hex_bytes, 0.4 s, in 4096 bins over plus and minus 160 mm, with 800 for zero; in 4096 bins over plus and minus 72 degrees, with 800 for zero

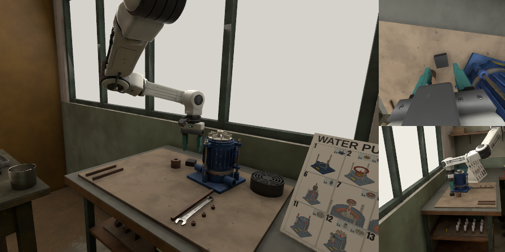R 22 288 921, 0 100 0, 94 0 -35, 55. Base. Camera 378, 1 20 98, 100 -4 0

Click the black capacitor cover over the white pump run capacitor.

8057F18C48017F67EE6B8800800800
